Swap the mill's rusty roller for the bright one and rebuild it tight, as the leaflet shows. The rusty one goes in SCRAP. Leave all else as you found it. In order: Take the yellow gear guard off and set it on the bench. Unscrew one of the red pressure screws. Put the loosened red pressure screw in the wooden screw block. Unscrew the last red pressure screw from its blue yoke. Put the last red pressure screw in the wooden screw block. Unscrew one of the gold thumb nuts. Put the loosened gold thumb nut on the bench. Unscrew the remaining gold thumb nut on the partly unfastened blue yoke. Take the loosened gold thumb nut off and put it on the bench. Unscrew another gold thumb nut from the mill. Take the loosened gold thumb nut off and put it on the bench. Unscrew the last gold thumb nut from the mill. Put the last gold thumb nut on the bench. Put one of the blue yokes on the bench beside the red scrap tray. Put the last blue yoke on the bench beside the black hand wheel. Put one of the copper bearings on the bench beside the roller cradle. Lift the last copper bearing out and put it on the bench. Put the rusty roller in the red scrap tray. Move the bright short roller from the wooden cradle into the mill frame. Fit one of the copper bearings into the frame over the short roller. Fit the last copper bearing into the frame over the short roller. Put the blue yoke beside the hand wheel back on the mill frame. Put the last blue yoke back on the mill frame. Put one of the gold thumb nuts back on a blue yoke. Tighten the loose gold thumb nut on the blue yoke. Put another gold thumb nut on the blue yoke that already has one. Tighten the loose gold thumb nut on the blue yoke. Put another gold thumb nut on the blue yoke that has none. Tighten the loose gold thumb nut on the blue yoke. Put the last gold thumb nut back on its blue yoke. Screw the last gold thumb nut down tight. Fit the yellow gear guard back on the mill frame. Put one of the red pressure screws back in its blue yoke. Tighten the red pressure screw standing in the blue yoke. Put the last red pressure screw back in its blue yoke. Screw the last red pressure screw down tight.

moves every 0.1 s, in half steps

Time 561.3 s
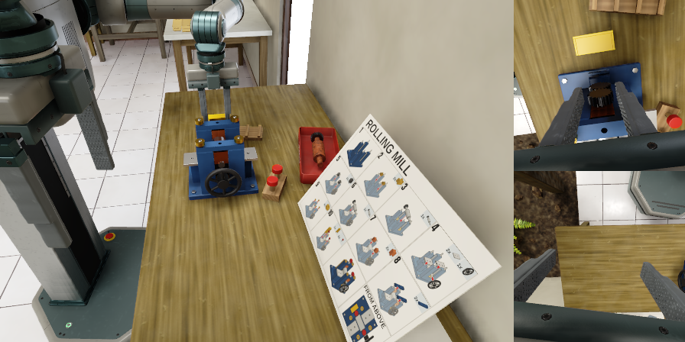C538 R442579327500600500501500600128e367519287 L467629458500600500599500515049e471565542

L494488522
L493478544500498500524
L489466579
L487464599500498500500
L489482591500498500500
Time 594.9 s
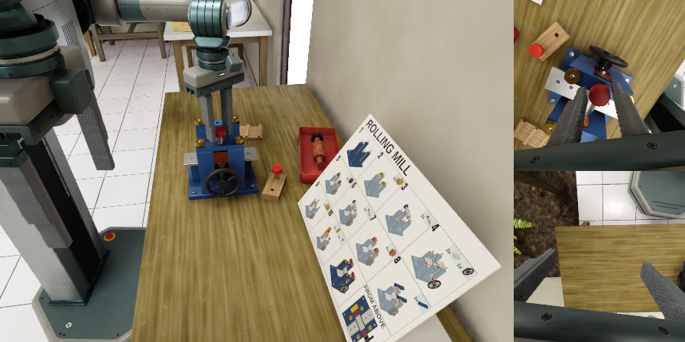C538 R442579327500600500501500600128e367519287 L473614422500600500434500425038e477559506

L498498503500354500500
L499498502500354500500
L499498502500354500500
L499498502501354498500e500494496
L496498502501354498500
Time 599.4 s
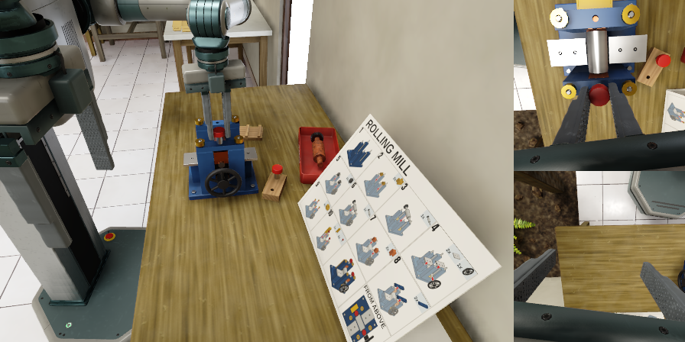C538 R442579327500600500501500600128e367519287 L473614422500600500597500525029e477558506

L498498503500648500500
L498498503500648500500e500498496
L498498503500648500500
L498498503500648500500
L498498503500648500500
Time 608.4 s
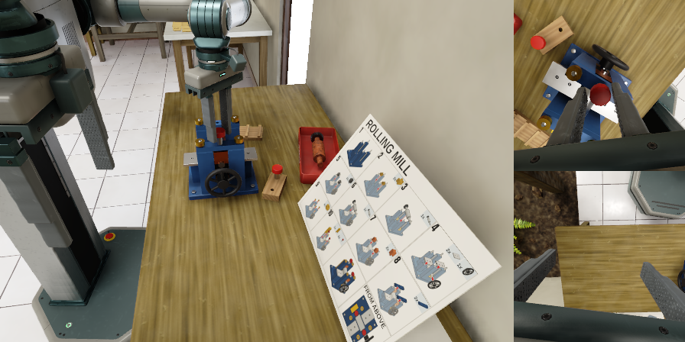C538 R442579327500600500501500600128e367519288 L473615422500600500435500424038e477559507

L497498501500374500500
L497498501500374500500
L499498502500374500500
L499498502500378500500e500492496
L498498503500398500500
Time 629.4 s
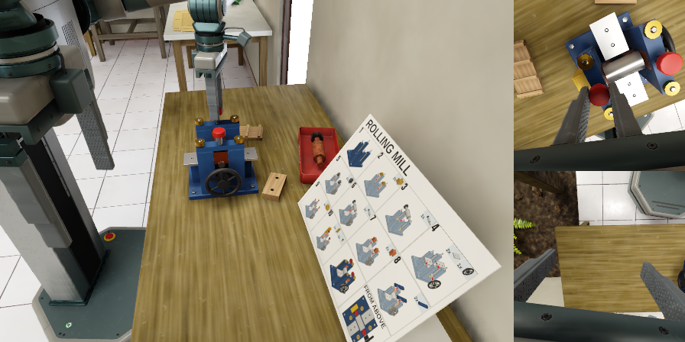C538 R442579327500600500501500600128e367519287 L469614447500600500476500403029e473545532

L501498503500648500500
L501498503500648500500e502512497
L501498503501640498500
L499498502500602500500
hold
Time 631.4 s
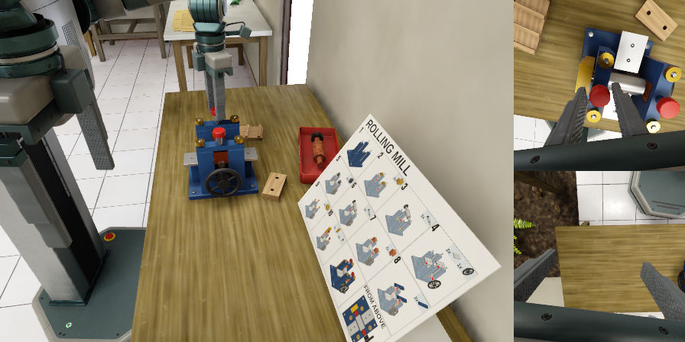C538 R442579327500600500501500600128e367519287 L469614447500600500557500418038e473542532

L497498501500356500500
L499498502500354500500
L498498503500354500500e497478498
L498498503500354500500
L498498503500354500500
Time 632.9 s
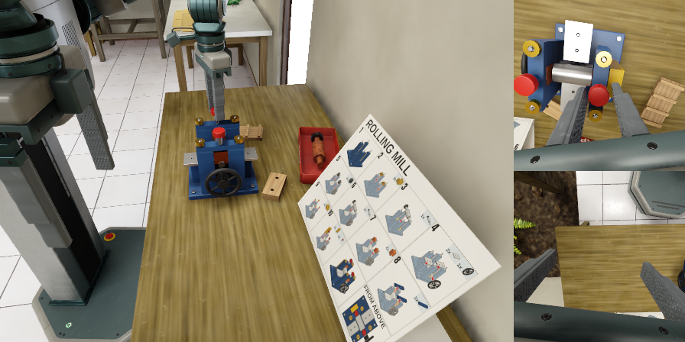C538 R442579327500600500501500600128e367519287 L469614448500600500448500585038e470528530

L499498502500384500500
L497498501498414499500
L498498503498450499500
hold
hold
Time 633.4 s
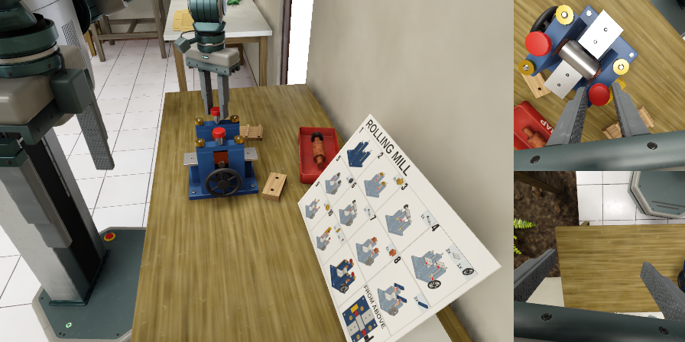C538 R442579327500600500501500600128e367519287 L469614448500600500414500551038e469524530

L497498501500500500487
hold
hold
L497498501500500500500
L497498501500508500495
L497498501500546500500
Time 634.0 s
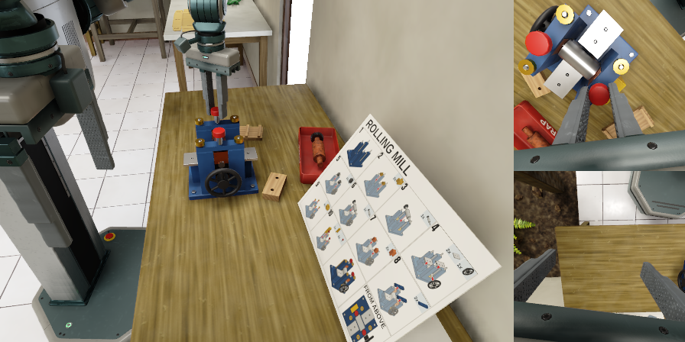C538 R442579327500600500501500600128e367519287 L469614448500600500414500552029e469524530

L497498501500592500500e505518503
L497500501500626500500
L496500502500642500500
L496500502500648500500
L496498502500648500500e507530504
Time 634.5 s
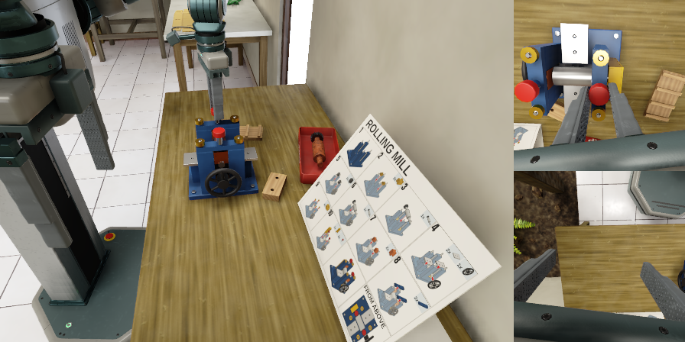C538 R442579327500600500501500600128e367519287 L469614447500600500477500597029e470529531

L496498502500648500500
L496498502500648500500
L495500504500650500500e506526501
L495500504502650501500
L497500505502650501500
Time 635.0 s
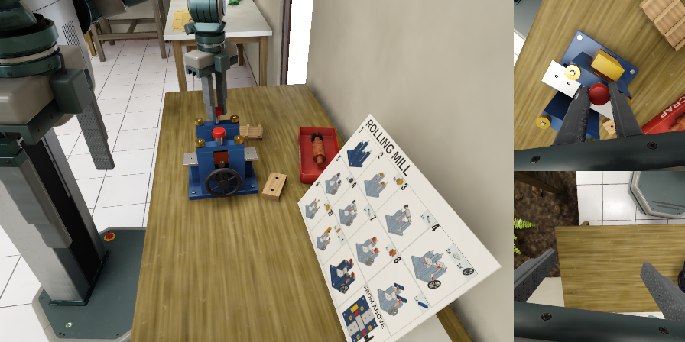C538 R442579327500600500501500600128e367519287 L469614447500600500572500569029e471534532

L497500505502648501500
L497498505500648500500e504526500
L497498505500648500500
L499498506500650500500
L499498506500650500500e503518499
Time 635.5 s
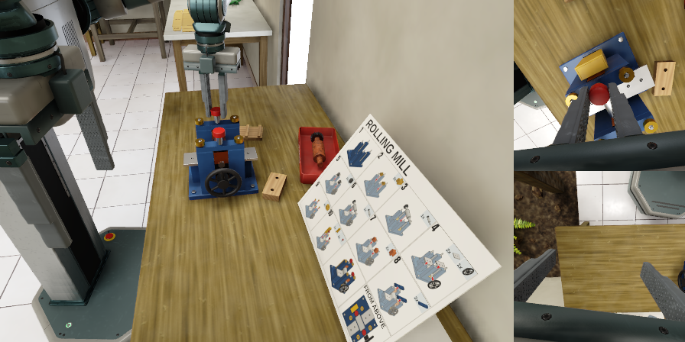C538 R442579327500600500501500600128e367519287 L469614447500600500596500472029e472539532

L499498506500648500500
L499498506501648498500
L500500504501648498500
L500500504501650498500e504518498
L500500504500648500500
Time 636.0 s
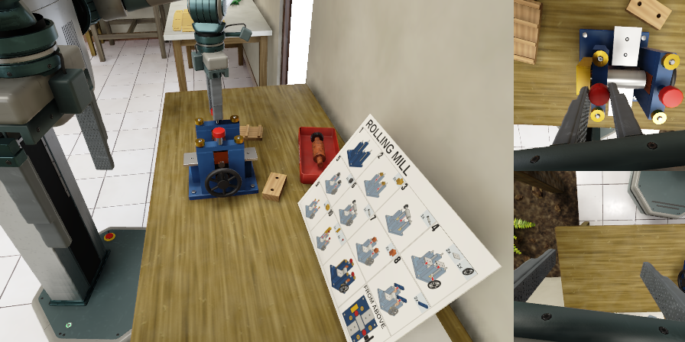C538 R442579327500600500501500600128e367519287 L469614447500600500524500403029e473543532

L500500504500648500500
L501498503500648500500
L501498503500648500500e503518499
L501498503498648499500
L501498503498640499500
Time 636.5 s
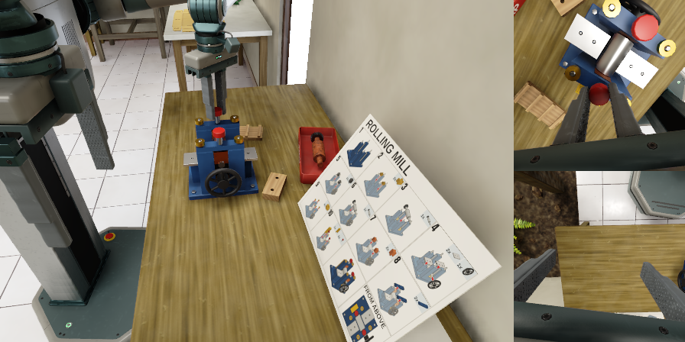C538 R442579327500600500501500600128e367519287 L469614448500600500428500431029e473547532

L501498503498602499500
hold
L499498502500522500500
hold
hold
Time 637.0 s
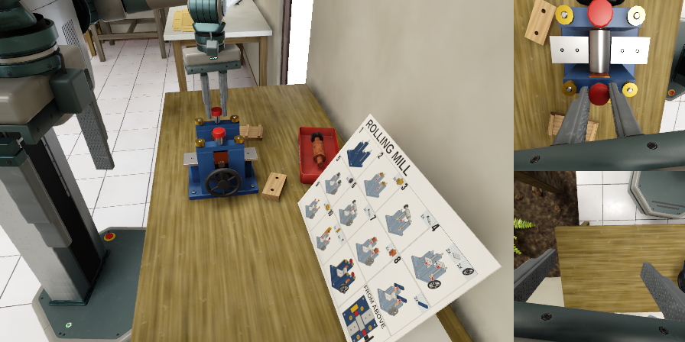C538 R442579327500600500501500600128e367519287 L469614448500600500405500469029e473549532

hold
L499498502500454500510e499490497
L499498502500408500509
L499498502500370500500
L497498501498358499500e498484499
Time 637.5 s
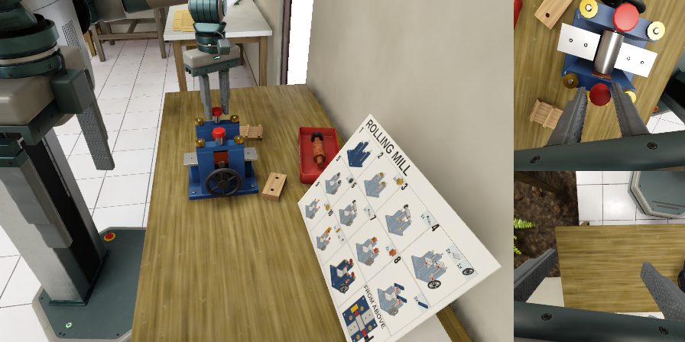C538 R442579327500600500501500600128e367519287 L469614448500600500423500436038e473547532

L497498501498354499500
L496500502500354500500
L498500503500354500500e498484499
L499498502500354500500
L499498502500354500500
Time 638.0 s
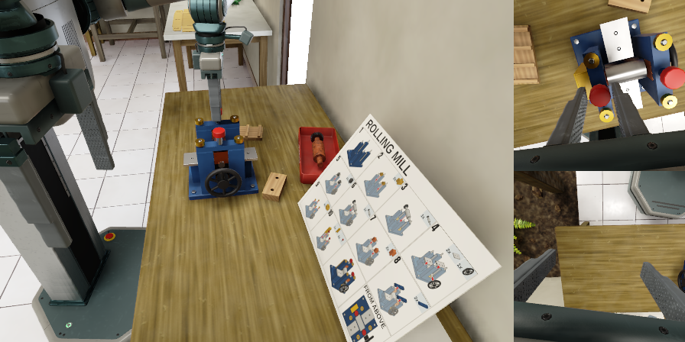C538 R442579327500600500501500600128e367519287 L469614447500600500515500401038e473543532

L496498502500354500500
L496498502500356500500e498480496
L499498502500356500500
L499498502500354500500
L499500502500354500500
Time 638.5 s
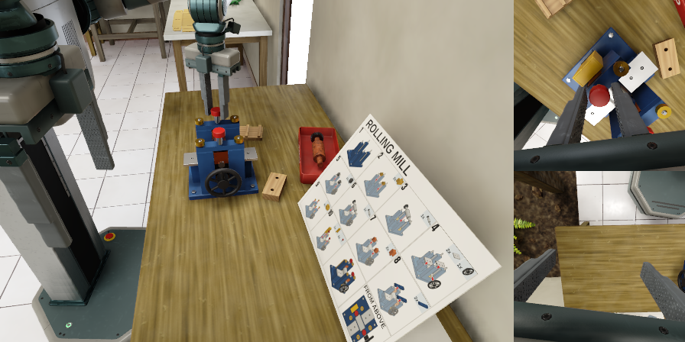C538 R442579327500600500501500600128e367519287 L469614447500600500588500452038e472540532

L497498501500354500500e497478494
L497498501500354500500
L496498502500354500500
L496498502500354500500
L498498503500354500500e496476495
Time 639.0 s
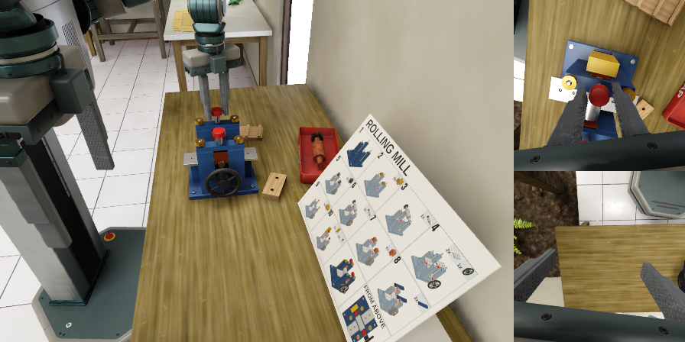C538 R442579327500600500501500600128e367519287 L469614447500600500580500560038e472536532

L498498503500354500500
L499498502500354500500
L499498502500356500500e495474493
L499498502500356500500
L499498502498356499500
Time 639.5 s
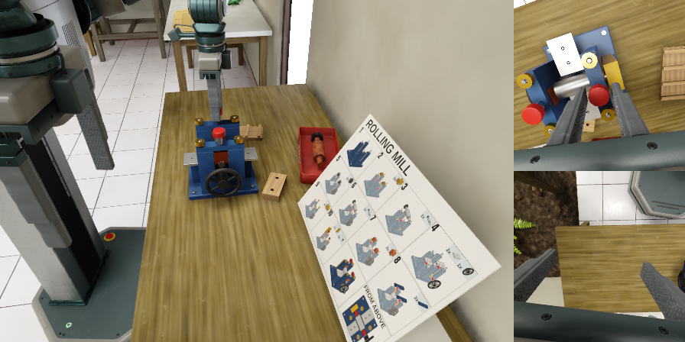C538 R442579327500600500501500600128e367519287 L469614447500600500491500600038e470530531

L496498502498354499500
L496498502498358499500e494476494
L498498503500382500500
L499498502500414500500
L499498502500452500500
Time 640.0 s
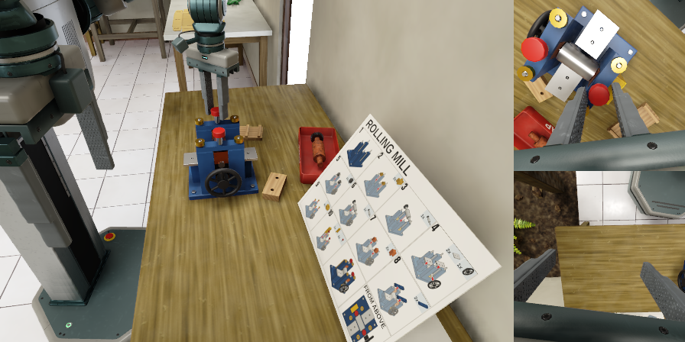C538 R442579327500600500501500600128e367519287 L469614447500600500419500558038e469525530

hold
hold
L496498502500498500487
hold
hold
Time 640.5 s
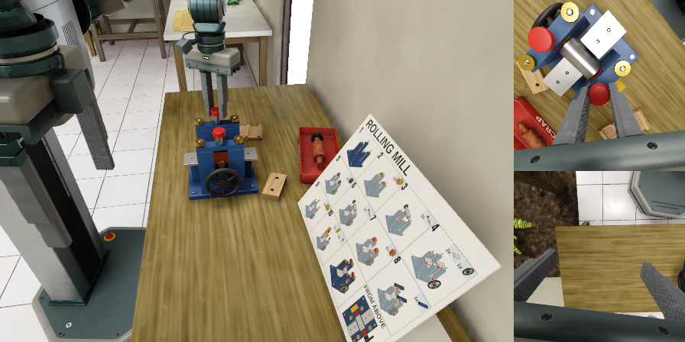C538 R442579327500600500501500600128e367519287 L469614448500600500411500545029e469525530

hold
L497498501500508500500
L497498501500546500495
L497500501500592500500e505518503
L497500501500628500500
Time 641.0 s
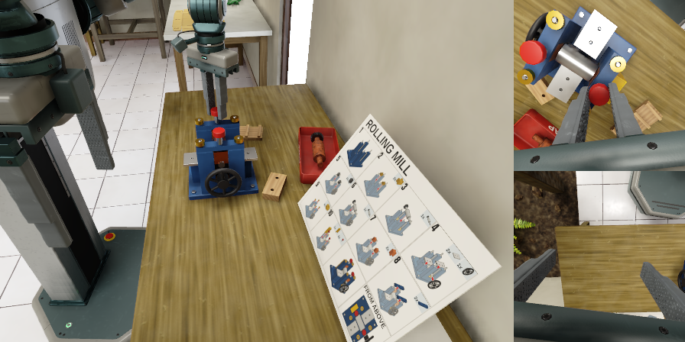C538 R442579327500600500501500600128e367519287 L469614447500600500428500569029e469526530

L497500501500642500500
L496500502499646502500
L496500502499648502500e507530504
L496500502499648502500
L496500502500648500500
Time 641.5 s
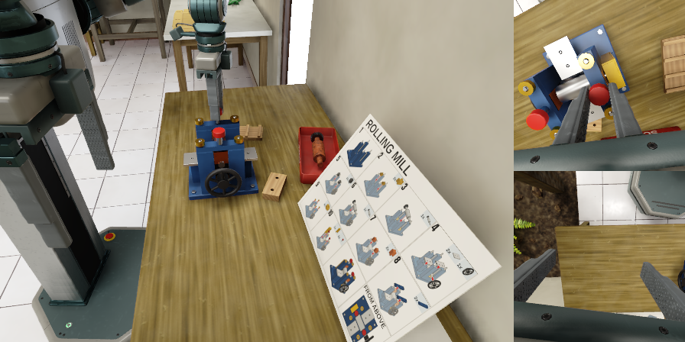C538 R442579327500600500501500600128e367519287 L469614447500600500522500597029e471531531

L496500502500648500500
L495500504500648500500e505526499
L497500505500648500500
L497500505500648500500
L497500505500648500500
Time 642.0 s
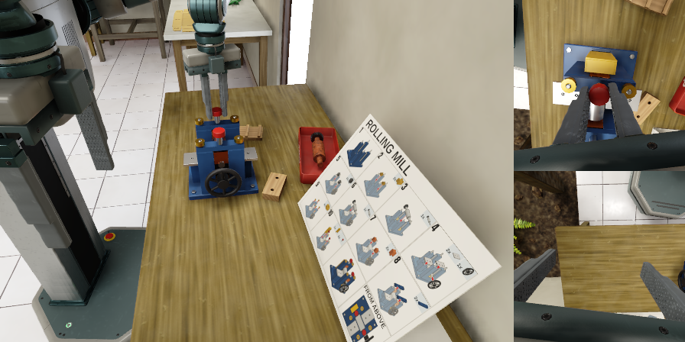C538 R442579327500600500501500600128e367519287 L469614447500600500595500530029e472537532

L497498505500648500500e504524500
L497498505500648500500
L499500506500648500500e503516499
L499500506501648498500
L500500504501648498500
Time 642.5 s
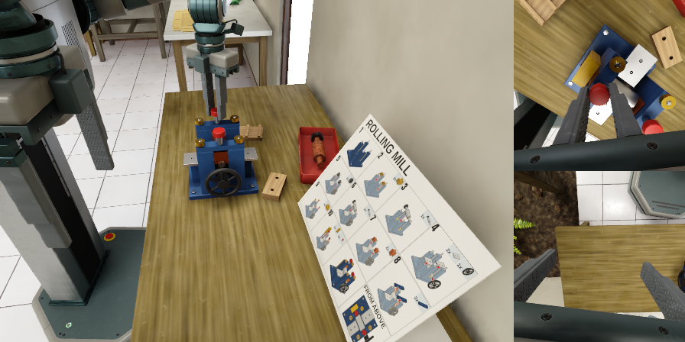C538 R441579327500600500501500600128e367519287 L469615447500600500574500432029e472541532

L500500504501648498500
L500500504500648500500
L500500504500648500500e503518499
L500500504500648500500
L500500504500648500500
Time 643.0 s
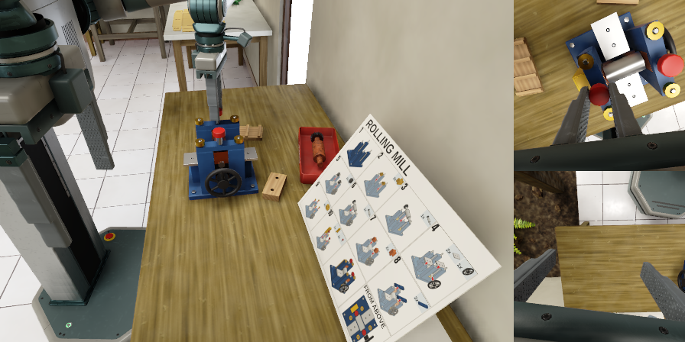C538 R442579327500600500501500600128e367519287 L469615447499600500489500401029e473545532

L501500503500648500500e502512497
L501500503498648499500
L501500503498640499500
L501498503498602499500
hold
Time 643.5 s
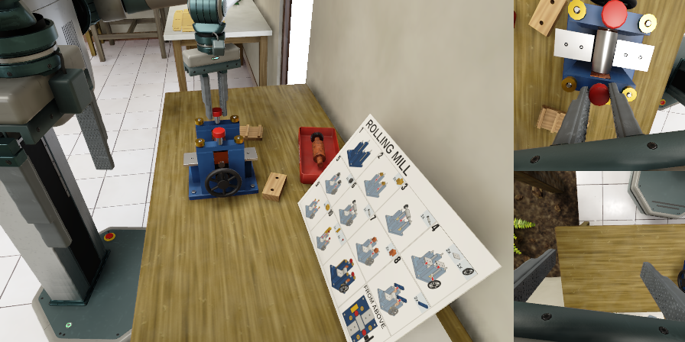C538 R442579327500600500501500600128e367519287 L469615448500600500409500458029e473548532

L499498502500522500500
hold
hold
hold
L499498502500452500510
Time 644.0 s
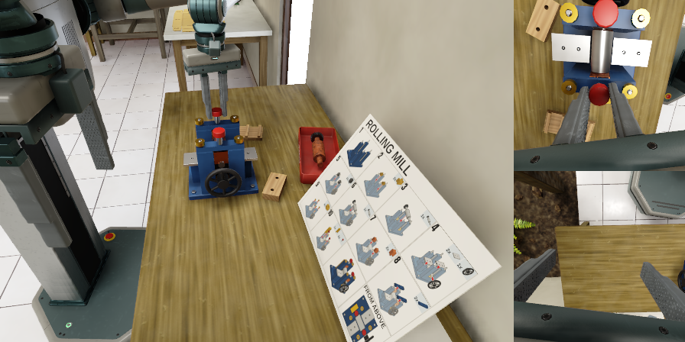C538 R442579327500600500501500600128e367519287 L469615448500600500407500463029e473548532

L499498502500408500509
L499498502500370500500e499488497
L497500501500358500500
L497498501500356500500
L496500502500354500500e498484499
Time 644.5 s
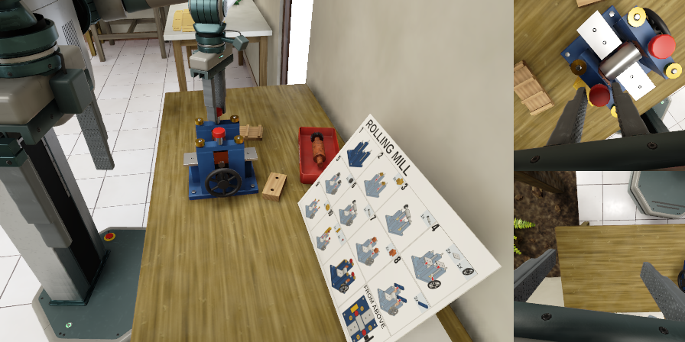C538 R442579327500600500501500600128e367519287 L469615447499600500471500404038e473546532

L498498503501354498500
L498498503501354498500
L499498502500354500500e498480496
L499498502500354500500
L499498502500354500500
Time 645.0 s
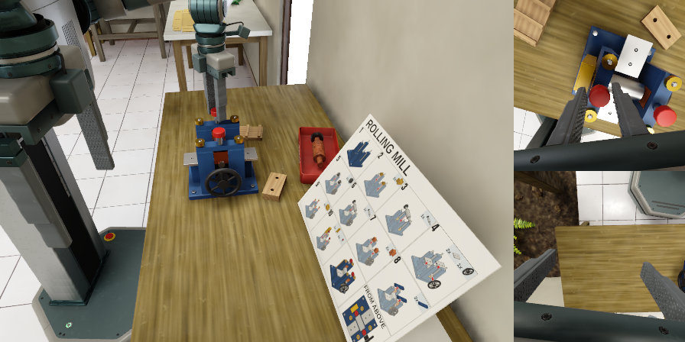C538 R442579327500600500501500600128e367519287 L469615447500600500567500426038e473542532

L497498501500354500500
L496500502500356500500
L496498502500356500500e498482496
L498498503500354500500
L499496502500354500500
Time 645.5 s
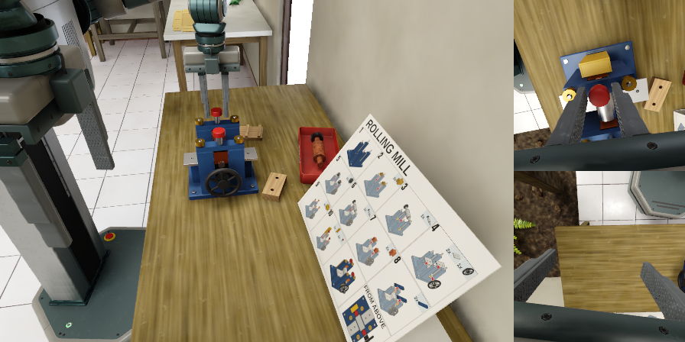C538 R442579327500600500501500600128e367519287 L469615447500600500600500508038e472538532

L499498502500354500500e496476495
L497498501500354500500
L499498502500354500500
L496498502500354500500
L499498502500354500500e496476495
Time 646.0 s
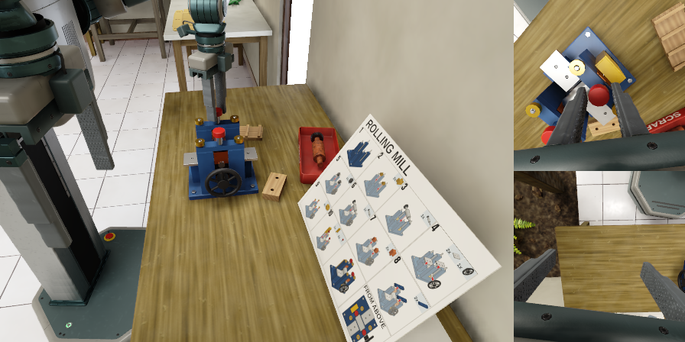C538 R442579327500600500501500600128e367519287 L469615447500600500534500594038e471534531

L498498503500354500500
L499498502500354500500
L496498502500356500500
L496498502500356500500e493472492
L497498501500360500500
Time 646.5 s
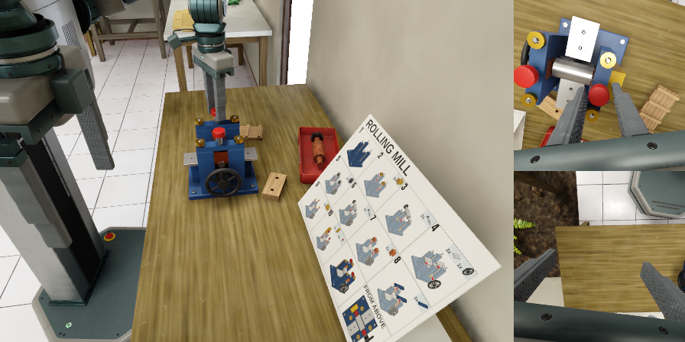C538 R442579327500600500501500600128e367519287 L469615447500600500438500578038e470529530

L499498502500384500500
L499498502498414499500
L498500503500450500500
hold
hold
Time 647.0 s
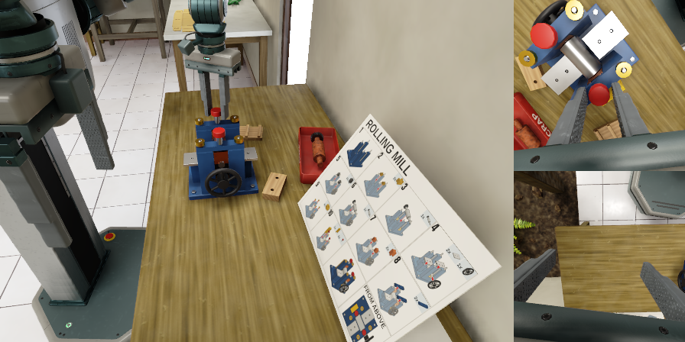C538 R442579327500600500501500600128e367519287 L469615448500600500408499540038e469525530

L497498501500498500487
hold
hold
hold
L497498501498508499495
L497498501498546499500
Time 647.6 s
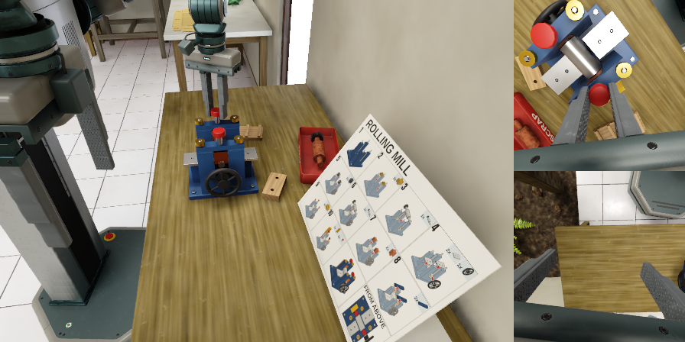C538 R442579327500600500501500600128e367519287 L469615448500600500409499541029e469525529

L497498501498590499500e505516503
L497498501498624499500
L497498501498638499500
L496498502498642499500
L496498502498644499500
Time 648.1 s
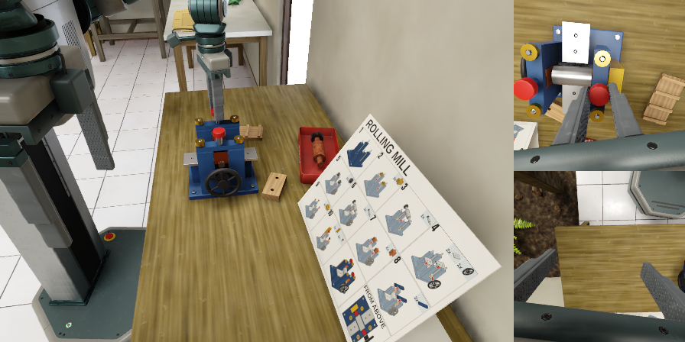C538 R442579327500600500501500600128e367519287 L469615447500600500472500596029e470529530

L496498502500644500500e506526506
L496498502500646500500
L496498502500646500500
L496498502500644500500
L497498505499644502500e504526505
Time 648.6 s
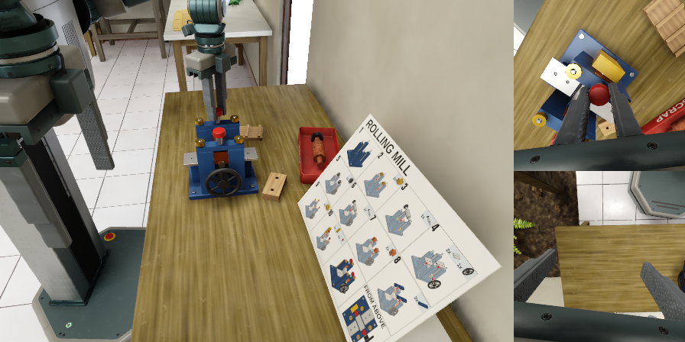C538 R442579327500600500501500600128e367519287 L469615447500600500559500581029e472535531

L497498505500644500500
L497498505500644500500
L497498505500644500500e503522502
L497498505500644500500
L497498505500646500500
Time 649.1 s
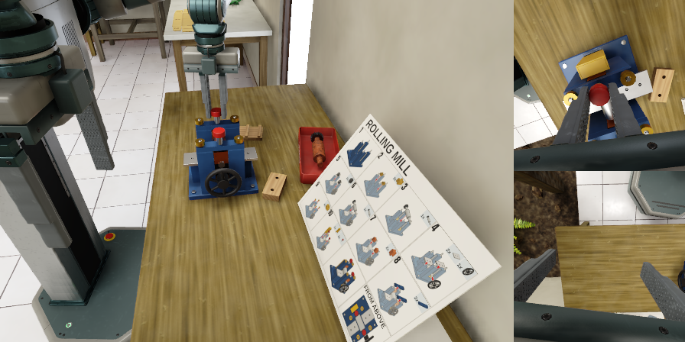C538 R442579327500600500501500600128e367519287 L469615447500600500600500493029e472539532

L499498506502646501500e504520498
L499498506502644501500
L500498504500644500500
L500498504500644500500e503518499
L500498504500644500500
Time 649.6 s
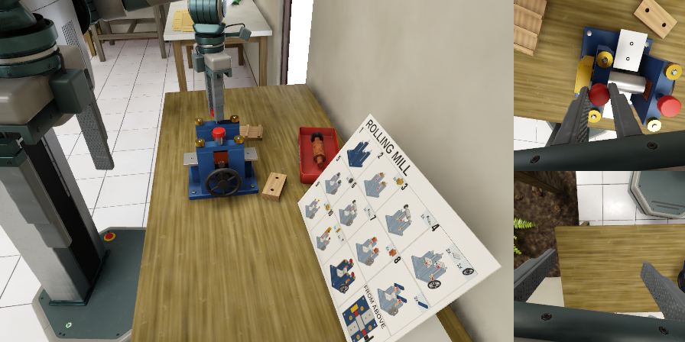C538 R442579327500600500501500600128e367519287 L469615447500600500546500411029e473543532

L500498504501644498500
L500498504501644498500e502512497
L500498504501644498500
L501498503500644500500
L501498503500636500500
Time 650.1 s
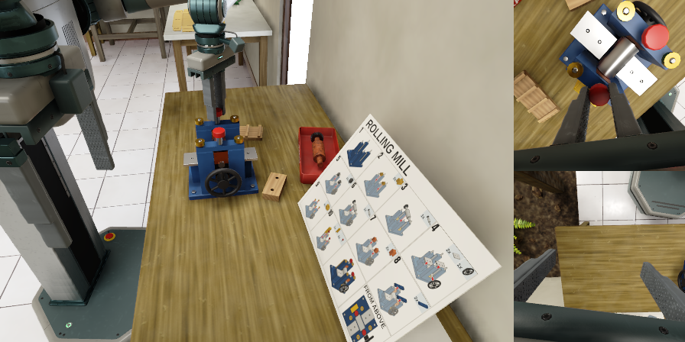C538 R442579327500600500501500600128e367519287 L469615447499600500441500420029e473546532

L501498503500600500500
hold
hold
hold
hold
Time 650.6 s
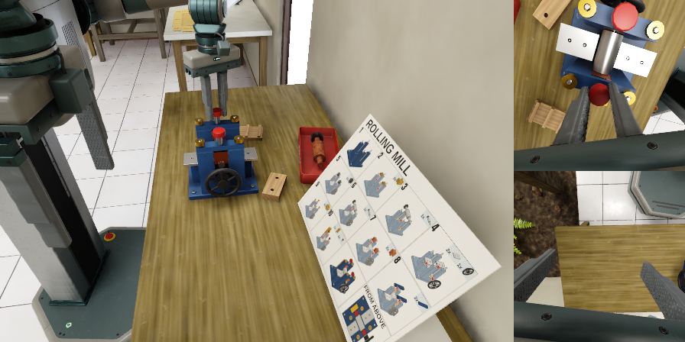C538 R442579327500600500501500600128e367519287 L469615447499600500417500444029e473548532

hold
L499498502499460497510e499488497
L499498502499420497509
L499498502500388500500
L496498502500378500500
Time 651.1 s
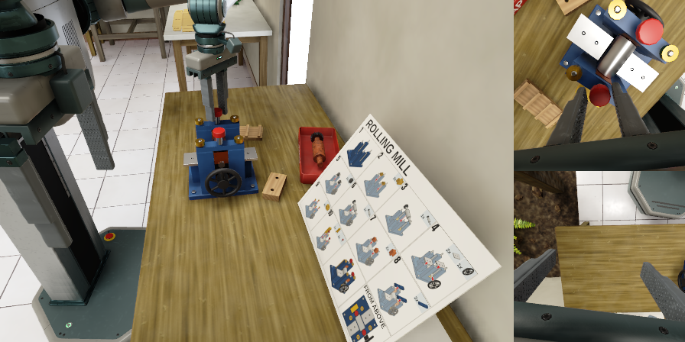C538 R442579327500600500501500600128e367519287 L469615447500600500447500415038e473546532

L498498503500374500500
L498498503500374500500e498484499
L499498502500374500500
L497498501500378500500
L497498501500398500500
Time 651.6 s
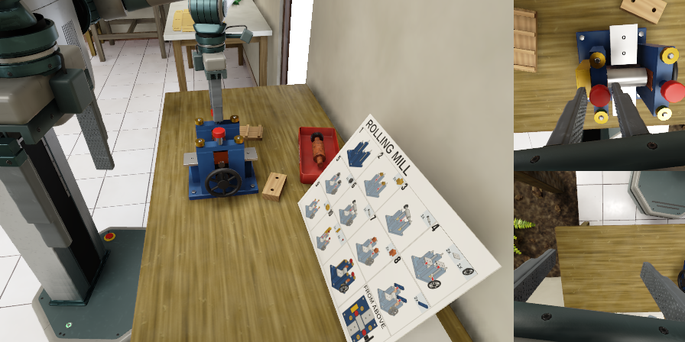C538 R442579327500600500501500600128e367519287 L469615447500600500532500405038e473544532

L497500501500422500500
L499498502500454500500
hold
hold
L496498502500498500481
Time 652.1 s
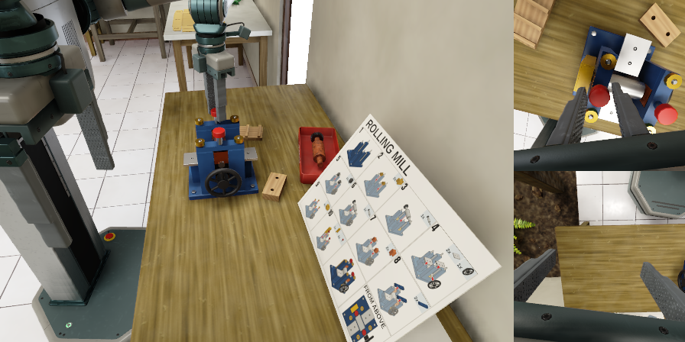C538 R442579327500600500501500600128e367519287 L469615447500600500556500417035e473543532

hold
hold
hold
L496498502500504500500
L496498502500524500500
L496498502500548500500e501504498
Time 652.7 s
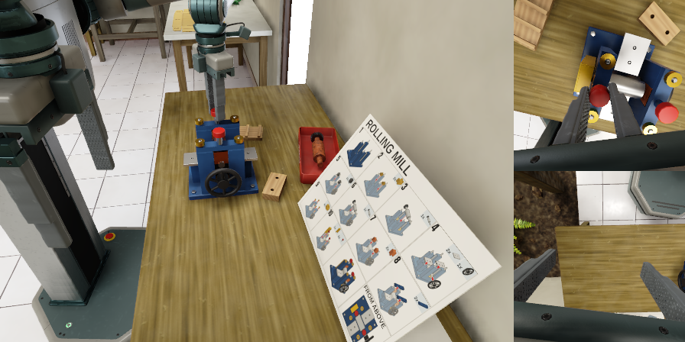C538 R442579327500600500501500600128e367519287 L469615447500600500551500414028e473543532

L496498502500568500500
L496498502500576500500
L496498502500574500500
L496498502500568500500
L496498502500566500500e501504498
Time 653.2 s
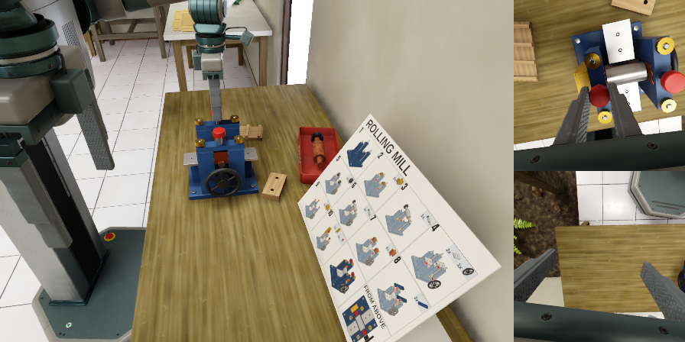C538 R442579327500600500501500600128e367519287 L469615447500600500505500400028e473545532

L496498502500562500500
L496498502500546500500
hold
hold
hold
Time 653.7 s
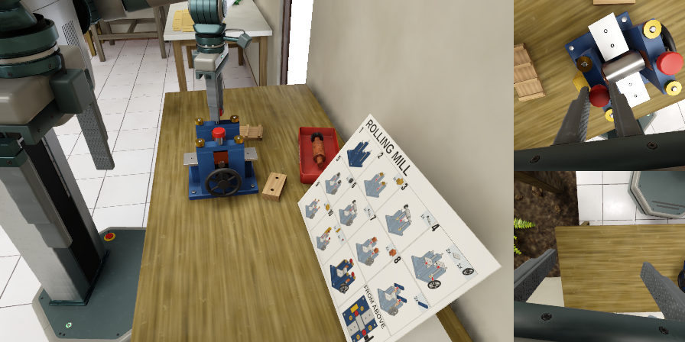C538 R442579327500600500501500600128e367519287 L469615447500600500483500401028e473545532

hold
L495498504500504500512
hold
L498498503
hold
L499496502
